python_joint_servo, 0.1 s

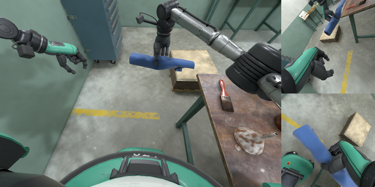R joints 80 14 -70 61 68 -96 44, 552 -47 153, -57 1 -82, 82 -2 -57, 24, tips 21 19 124, 20 62 127, 3 56 126, -12 54 122, -28 52 110. L joints 30 84 -25 114 99 -58 -23, 445 304 193, -1 0 -100, -70 72 0, 20, tips 15 -22 124, 16 -72 125, 6 -43 74, -10 -41 66, -21 -39 60. Torso joints 284. Base. Head 4 52. Camera 111 5 526, 55 4 -84, 6 -100 -1
right.servo_j([1.404, 0.243, -1.217, 1.059, 1.183, -1.670, 0.769])
right.gripper.move(0.024)
right.move_thumb(0.021, 0.019, 0.124)
right.move_index(0.020, 0.062, 0.127)
right.move_middle(0.003, 0.056, 0.126)
right.move_ring(-0.012, 0.054, 0.122)
right.move_little(-0.028, 0.052, 0.110)
left.servo_j([0.525, 1.463, -0.437, 1.990, 1.728, -1.017, -0.399])
left.gripper.move(0.020)
left.move_thumb(0.015, -0.022, 0.124)
left.move_index(0.016, -0.072, 0.125)
left.move_middle(0.006, -0.043, 0.074)
left.move_ring(-0.010, -0.041, 0.066)
left.move_little(-0.021, -0.039, 0.060)
torso.move(0.284)
base.move(0.000, 0.000, 0.000)
head.move(0.064, 0.903)

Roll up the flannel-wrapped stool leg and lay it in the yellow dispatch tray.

right.servo_j([1.405, 0.242, -1.217, 1.055, 1.183, -1.670, 0.768])
right.gripper.move(0.010)
right.move_thumb(0.018, 0.054, 0.114)
right.move_index(0.020, 0.040, 0.119)
right.move_middle(0.004, 0.045, 0.122)
right.move_ring(-0.012, 0.051, 0.120)
right.move_little(-0.028, 0.051, 0.109)
left.servo_j([0.526, 1.460, -0.437, 1.989, 1.727, -1.018, -0.399])
left.move_index(0.015, -0.071, 0.125)
left.move_middle(0.006, -0.044, 0.074)
left.move_little(-0.021, -0.039, 0.059)
base.move(0.001, 0.000, 0.000)
